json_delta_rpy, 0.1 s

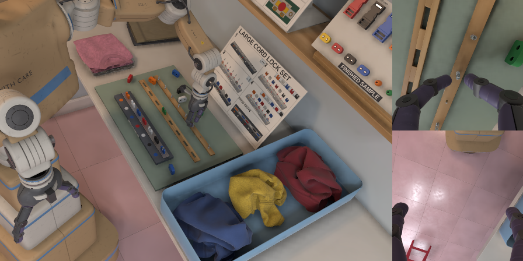R 388 -130 350, 0 0 -100, 0 100 0, 126, tips 0 -74 146, 0 74 147. L 299 554 49, 0 0 -100, -5 100 0, 16, tips 0 17 146, 0 -16 147. Base. Camera 812 -316 1153, -33 57 -75, 77 63 14

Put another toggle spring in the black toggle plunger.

{"left": {"position": {"x": -0.1, "y": 0.0, "z": -3.1}, "grip": 0.12}}
